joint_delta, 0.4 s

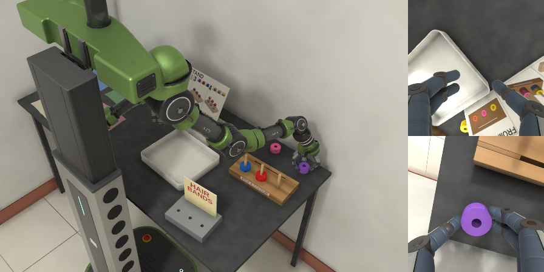R joints 12 32 49 -36 -60 -115, 667 -405 833, 0 0 -100, -43 90 0, 38, tips 0 -29 145, 12 27 146, -12 27 146. L joints -17 -20 132 -34 -91 -125, 360 201 945, 0 0 -100, 71 71 0, 50, tips 0 34 145, 12 -33 146, -12 -33 146. Torso joints 698. Base. Camera -538 -984 2214, 52 51 -69, 70 -71 0

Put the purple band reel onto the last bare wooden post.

R506428727547378396485t500509498i500491498m500493498 L500500500500500500499t500500500i500500500m500500500 B500500500
